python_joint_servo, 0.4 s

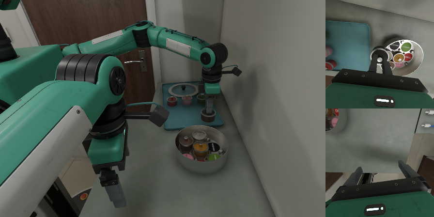R joints 107 71 -85 136 -70 101 -113, 376 -297 1077, 0 0 -100, 0 -100 0, 110. L joints 102 13 -103 72 104 -84 46, 674 19 994, 0 1 -100, -20 -98 -1, 15. Torso joints 605. Base. Camera 455 -540 1376, 6 84 -54, 99 -12 -8
right.servo_j([1.876, 1.236, -1.482, 2.369, -1.227, 1.758, -1.971])
right.gripper.move(0.110)
left.servo_j([1.780, 0.220, -1.805, 1.265, 1.816, -1.466, 0.810])
left.gripper.move(0.015)
torso.move(0.605)
base.move(0.000, 0.000, 0.000)

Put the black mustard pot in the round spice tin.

right.servo_j([1.877, 1.234, -1.481, 2.369, -1.226, 1.758, -1.968])
left.servo_j([1.766, 0.072, -1.805, 1.136, 1.834, -1.462, 0.829])
left.gripper.move(0.000)
